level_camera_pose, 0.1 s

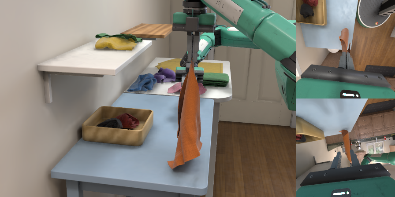R 160 374 1300, -12 30 -95, 99 -1 -12, 29. L 127 193 980, 0 100 0, 96 0 -28, 2. Base. Camera 1328, 0 31 95, 100 -1 0
R540594575488530405599499488029 L532548495500600500596500472002 B500500500

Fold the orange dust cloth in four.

L532542499500600500597500475001
